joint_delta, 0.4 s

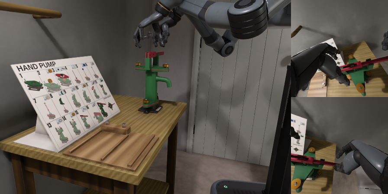R joints 22 13 -29 116 -4 -105 68, 551 -106 301, 5 21 -98, 86 -51 -7, 10, tips 17 28 123, 25 65 125, 6 44 75, -13 40 67. L joints 41 37 -44 112 31 -84 67, 588 48 305, -4 -19 -98, -100 -2 5, 87, tips 17 8 123, 29 -103 125, 6 -87 125, -13 -40 67. Torso joints 751. Base. Camera 472 1016 326, 13 -96 -26, -99 -14 1

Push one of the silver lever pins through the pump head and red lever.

R492500498510497500501500t500499500i500500500m500499500r500500500 L498504504502505502495509t500502500i500500500m500486500r500500500 B500500500
